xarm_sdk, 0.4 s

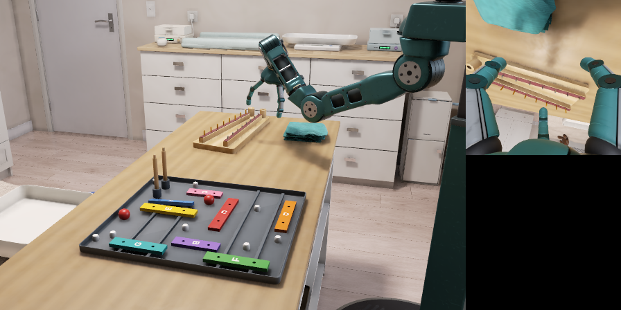R 647 -51 920, 20 0 -98, -18 98 -3, 134, tips 0 -75 153, 65 38 153, -65 38 153. Base. Camera -477 1222 1366, 67 -65 -35, -70 -72 0
arm.set_servo_cartesian([646.5, -51.1, 919.7, -178.2, 11.2, -169.4])
arm.set_gripper_position(770)
arm.move_thumb(0.0, -75.5, 152.6)
arm.move_index(65.1, 37.6, 152.6)
arm.move_middle(-65.1, 37.6, 152.6)
base.move(0.0, 0.0, 0.0)

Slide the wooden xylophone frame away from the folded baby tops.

arm.set_servo_cartesian([677.0, -24.2, 906.9, -178.8, 6.3, -150.0])
arm.move_thumb(0.0, -75.7, 152.8)
arm.move_index(65.2, 37.4, 152.9)
arm.move_middle(-65.2, 37.4, 152.9)
base.move(-0.1, 0.0, 0.0)
